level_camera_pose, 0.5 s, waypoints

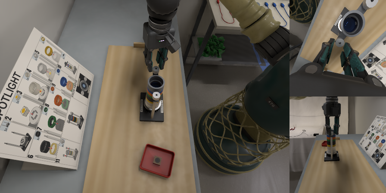R 56 443 410, 0 100 -1, -96 0 -30, 30. Camera 655, 4 85 52, 100 -5 0
R514611353500600499404500470030

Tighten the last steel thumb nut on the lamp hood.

R511611350500600499447499415028
